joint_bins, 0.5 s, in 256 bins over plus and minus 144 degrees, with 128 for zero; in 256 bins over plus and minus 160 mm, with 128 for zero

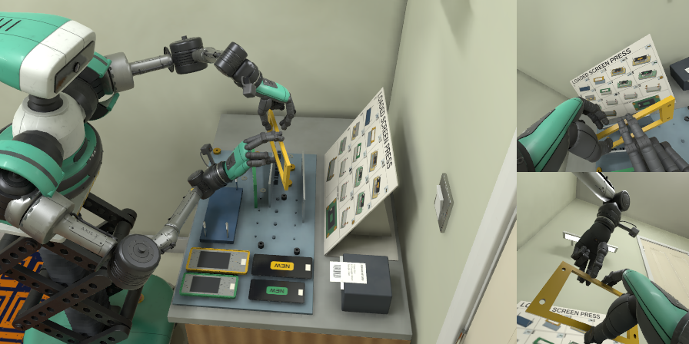R joints 69 15 -90 92 -65 -80 124, 599 91 236, 95 30 -4, 12 -25 96, 88, tips 15 -5 125, 24 97 125, 6 100 125, -10 43 56, -22 42 50. L joints 100 33 -67 94 54 -105 70, 597 125 288, 0 0 -100, -94 -35 0, 23, tips 15 -28 124, 23 -66 125, 6 -66 125, -10 -41 62, -22 -40 58. Torso joints 221. Base. Camera 680 -966 1080, -9 75 -66, 99 10 -2

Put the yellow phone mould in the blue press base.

127 130 133 145 155 122 103 195 128 128 128 128 128 128 128 128 128 128 128 128 128 128 128 128 130 130 129 130 129 124 60 128 127 128 128 128 128 128 128 128 128 128 130 128 128 128 128 128 128 128
